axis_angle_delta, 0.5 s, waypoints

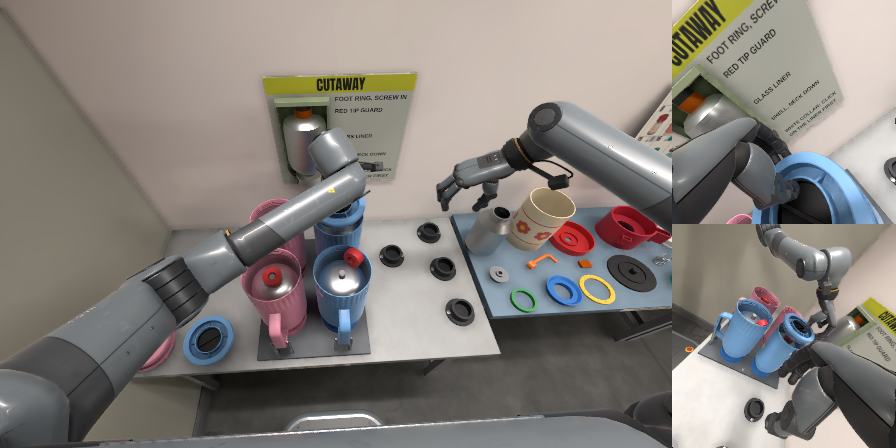R 544 -312 379, 0 0 -100, 20 98 0, 52, tips 17 12 124, 27 82 125, 6 81 124, -13 40 67. L 651 -34 342, 0 1 -100, -100 -1 0, 29, tips 17 -23 124, 26 -69 125, 6 -70 124, -13 -42 57. Base. Camera 125 -4 870, 61 -3 -79, -5 -100 0

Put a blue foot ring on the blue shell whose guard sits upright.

right position: 0.0 0.0 0.0; gripper: 5.3; thumb: 0.0 0.0 0.0; index: 0.0 0.0 0.0; middle: 0.0 -0.1 0.0; ring: 0.0 0.0 0.0
left position: 0.4 0.0 -0.7; rotation: -0.11 -0.99 0.00 6.0; gripper: 1.4; thumb: 0.2 -2.2 -0.6; index: -0.1 1.2 -0.3; middle: 0.0 1.0 -0.4; ring: 0.0 0.1 0.1
base: 0.0 0.0 0.0
